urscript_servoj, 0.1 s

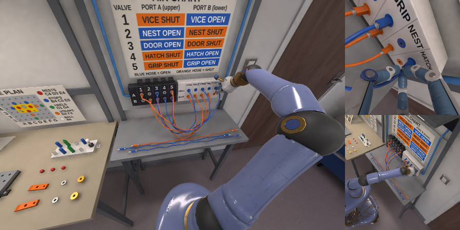R joints 78 31 63 80 -9 42 34, 623 -273 253, 72 3 -69, 37 -86 36, 9, tips 0 -13 146, 9 5 145, -11 7 146. Torso joints 424. Base. Head -10 41. Camera 23 136 617, 74 -13 -66, -18 -98 0
servoj([1.3545, 0.5473, 1.1071, 1.4035, -0.1508, 0.7276, 0.5868])
rq_move(239)
set_thumb([0.000, -0.013, 0.146])
set_index([0.009, 0.005, 0.145])
set_middle([-0.011, 0.007, 0.146])
set_torso([0.424])
set_base([0.000, 0.000, 0.0000])
set_head([-0.1761, 0.7171])

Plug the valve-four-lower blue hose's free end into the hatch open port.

servoj([1.3515, 0.5477, 1.1057, 1.3985, -0.1513, 0.7309, 0.5878])
rq_move(208)
set_thumb([0.000, -0.021, 0.146])
set_index([0.019, 0.011, 0.146])
set_middle([-0.017, 0.010, 0.146])
set_base([0.000, 0.000, 0.0001])
